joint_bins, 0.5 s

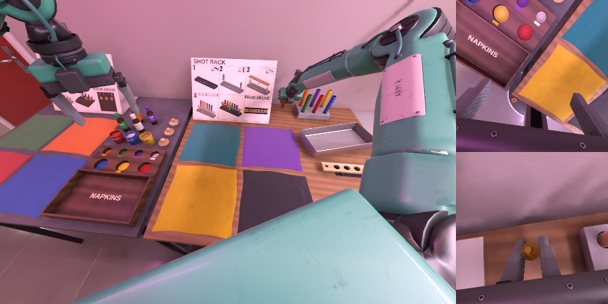R joints -62 137 14 70 101 -20 -128, 757 -608 873, 55 -25 -80, -42 -91 -1, 19. L joints 118 37 -93 105 -65 97 -111, 515 138 1142, 0 0 -100, 0 -100 0, 110. Torso joints 581. Base. Camera 129 -28 1367, 60 -22 -77, -35 -94 0

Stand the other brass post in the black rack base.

187 116 106 183 90 110 161 0 128 128 128 128 128 128 128 255 128 128 128 128
